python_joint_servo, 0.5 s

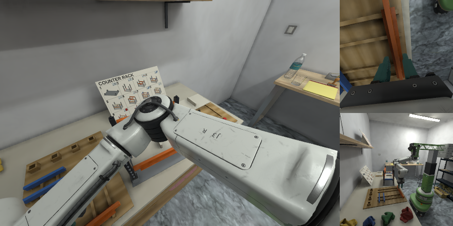R joints -1 78 -104 103 75 -79 15, 696 381 89, 0 0 -100, -100 -2 0, 32. Torso joints 488. Base. Head -37 43. Camera 508 145 594, 58 -44 -68, -60 -80 0
arm.servo_j([-0.019, 1.369, -1.820, 1.792, 1.313, -1.375, 0.270])
arm.gripper.move(0.032)
torso.move(0.488)
base.move(0.000, 0.000, 0.000)
head.move(-0.649, 0.750)

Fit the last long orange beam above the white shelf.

arm.servo_j([-0.040, 1.311, -1.878, 1.720, 1.262, -1.318, 0.247])
head.move(-0.650, 0.747)
